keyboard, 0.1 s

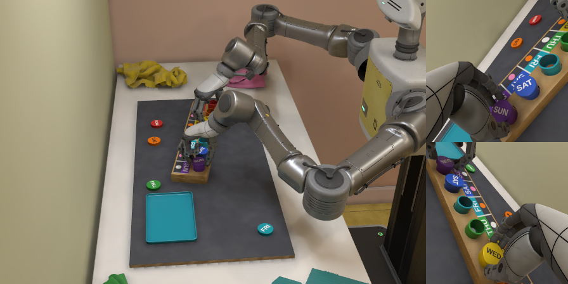R -11 942 1616, -3 100 0, -88 -3 -47, 36, tips 14 24 134, 26 76 136, 7 76 136, -11 45 65. L -39 942 1373, -2 100 -3, 93 1 -37, 36, tips 14 -25 134, 26 -77 135, 7 -76 135, -11 -45 65. Base. Camera 1015, 0 54 84, 100 0 0

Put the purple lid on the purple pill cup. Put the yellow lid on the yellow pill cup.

R> f1 x15 thumb 0 -3 1 L> f1 x15 thumb 0 3 1 index 1 -2 0 middle 0 -1 1
